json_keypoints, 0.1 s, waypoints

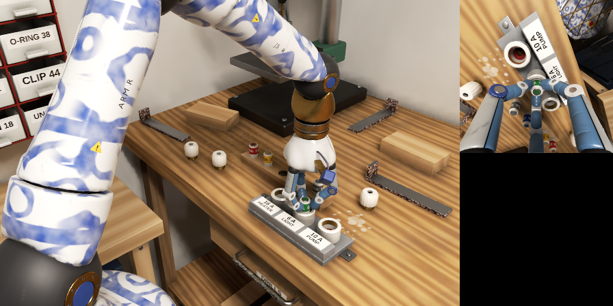R 510 -121 939, 0 0 -100, -15 99 0, 16, tips 0 -15 146, 14 8 146, -14 8 146. Base. Camera -102 -328 1445, 73 44 -53, 50 -87 -4
{"arm": {"points": [510.7, -121.3, 1059.2, 512.9, -138.6, 939.1, 507.4, -103.3, 939.2], "thumb": [0.0, -14.8, 146.3], "index": [14.2, 8.2, 146.1], "middle": [-14.1, 8.2, 146.2]}, "base": [0.0, 0.0, 0.000]}

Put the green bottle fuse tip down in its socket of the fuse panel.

{"arm": {"points": [510.4, -121.7, 1057.8, 511.6, -131.5, 937.7, 508.6, -110.8, 937.8], "thumb": [0.0, -6.0, 142.1], "index": [3.2, 2.1, 140.2], "middle": [-2.5, 1.9, 140.2]}, "base": [0.3, -0.2, 0.000]}
